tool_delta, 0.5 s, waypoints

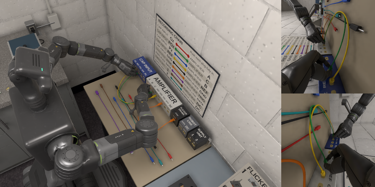R 54 1161 883, 62 65 44, -53 -6 84, 0, tips 14 37 124, 17 56 126, 6 45 62, -10 43 56, -22 42 51. L -39 1162 1044, 67 69 29, -49 12 86, 0, tips 14 -36 124, 16 -55 126, 6 -45 63, -10 -43 56, -22 -42 51. Base. Camera 1209, 0 80 60, 100 0 0

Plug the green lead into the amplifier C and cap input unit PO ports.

R493496508500500500501t504528487i504472486m500500500r500500501l500499500 L491502507500500500501t504472488i506529486m500500500r500500500l500500500 B500500500
